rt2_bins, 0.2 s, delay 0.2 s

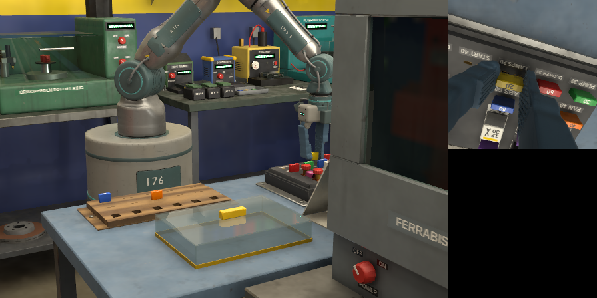R 474 358 70, -1 -1 -100, 1 100 -1, 28. Base. Camera 1811 -702 499, -85 48 -24, 49 87 0

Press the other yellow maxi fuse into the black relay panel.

0 128 128 124 128 128 128 255 128 128 128
